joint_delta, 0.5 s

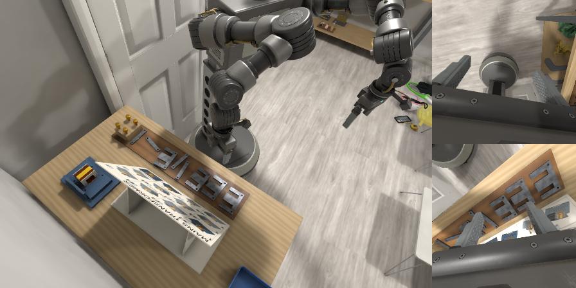R joints 116 -15 114 122 62 13 -104, 428 -407 183, 0 0 -100, 100 0 0, 75. L joints 118 -2 -120 63 -75 39 153, 611 71 279, 0 0 -100, 0 -100 0, 110. Torso joints 744. Base. Camera 785 -710 901, -45 36 -82, 54 84 7

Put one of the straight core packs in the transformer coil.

R472555500577478429972477 L500500500499500500500500 B500500500
